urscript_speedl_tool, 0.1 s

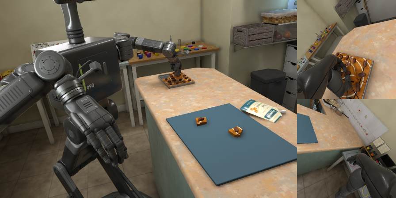R -139 326 447, 0 100 0, 79 0 -61, 96, tips 15 -12 123, 21 106 124, 4 106 125, -13 107 122, -28 104 102. L 143 492 1381, 0 100 -1, -39 -1 -92, 3, tips 19 -33 107, 18 -57 109, 7 -45 63, -10 -43 56, -22 -41 50. Base. Camera 1458, -4 42 91, 99 10 0

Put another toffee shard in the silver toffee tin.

speedl(in_tool([0.000, 0.000, 0.000, 0.00, 0.00, 0.00]), a=5) # right
rq_move(0) # right
set_thumb([0.000, 0.000, 0.000]) # right
set_index([0.000, 0.000, 0.000]) # right
set_middle([0.000, 0.000, 0.000]) # right
set_ring([0.000, 0.000, 0.000]) # right
set_little([0.000, 0.000, 0.000]) # right
speedl(in_tool([-0.081, -0.115, -0.002, 0.00, 0.00, -1.28]), a=5) # left
rq_move(255) # left
set_thumb([0.000, 0.000, 0.000]) # left
set_index([0.000, 0.000, 0.000]) # left
set_middle([0.000, 0.000, 0.000]) # left
set_ring([0.000, 0.000, 0.000]) # left
set_little([0.000, 0.000, 0.000]) # left
set_base([0.000, 0.000, 0.00])
